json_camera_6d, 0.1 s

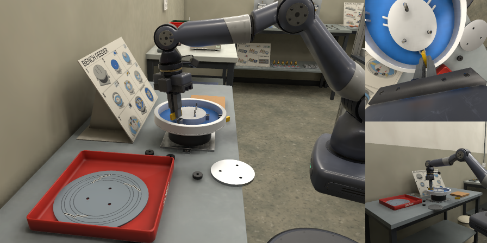R -20 -26 909, 10 93 35, 79 14 -60, 7. Camera 479, 1 -91 -42
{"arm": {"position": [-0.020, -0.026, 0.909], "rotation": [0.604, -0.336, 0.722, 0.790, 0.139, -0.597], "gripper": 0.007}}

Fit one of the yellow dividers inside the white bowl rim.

{"arm": {"position": [-0.020, -0.022, 0.911], "rotation": [0.604, -0.340, 0.721, 0.790, 0.140, -0.596], "gripper": 0.000}}
